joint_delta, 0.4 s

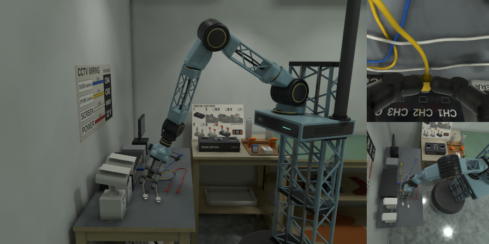R joints -6 55 -22 114 -46 -20 -30, 738 -147 52, 43 -9 -90, 26 96 3, 8, tips 0 -18 158, 30 94 177, 0 13 160, -30 94 176. Torso joints 607. Camera 1002 1164 611, -31 -93 -21, -95 32 1

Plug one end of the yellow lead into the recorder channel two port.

R515500512488484507506492t500513493i500500500m500480488r500500500
